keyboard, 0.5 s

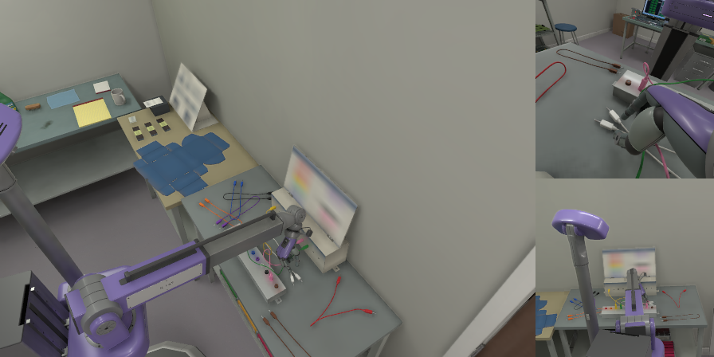R 70 1348 836, 33 90 -28, -79 11 -60, 8, tips 14 29 122, 15 67 123, 6 36 87, -9 31 79, -18 32 70. Base. Camera 1392, -2 70 71, 100 3 0

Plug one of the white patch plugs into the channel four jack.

> d19 f13 s26
